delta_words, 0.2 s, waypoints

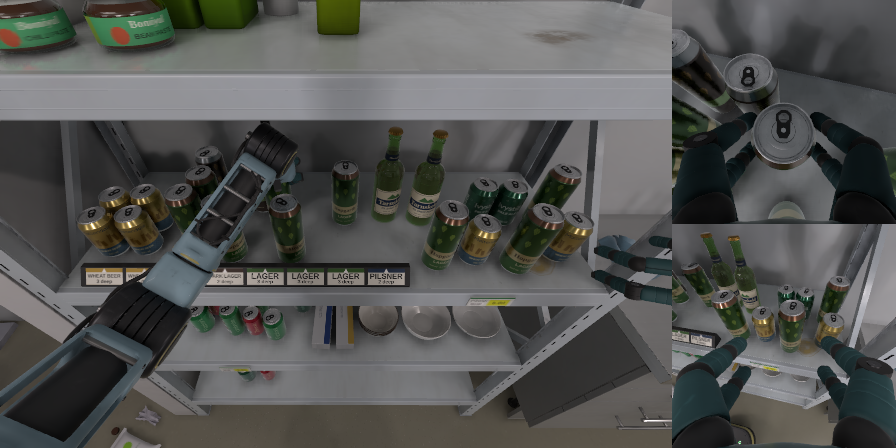R 424 335 261, -18 53 83, 98 1 21, 76, tips 19 -46 131, 19 46 131, -19 46 131, -19 -46 131. L -143 410 565, -18 71 68, 97 0 26, 52, tips 19 34 130, 19 -35 131, -19 -36 131, -19 35 131. Base. Head 0 45. Camera 556, 0 71 70, 100 0 0

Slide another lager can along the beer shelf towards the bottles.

R left 1 up 1 tipaway 1 open 1t500499500i500500500m500500500r500500500 L up 8 tipnear 1 close 47t500481496i500529492m500530492r500472493 B499500501 E500500
